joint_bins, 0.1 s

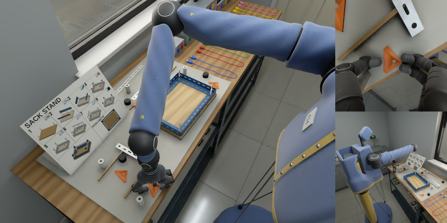R joints 93 7 -118 109 -63 -6 -29, 580 102 8, 0 0 -100, -77 -63 0, 42, tips 0 -33 159, 15 32 160, -15 31 160. Torso joints 799. Base. Camera 369 443 987, 24 -59 -77, -94 -35 -2

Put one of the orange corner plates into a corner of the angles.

128 128 128 128 128 128 128 68 128 130 128 128 127 128 128 128 128 128 128 128 128
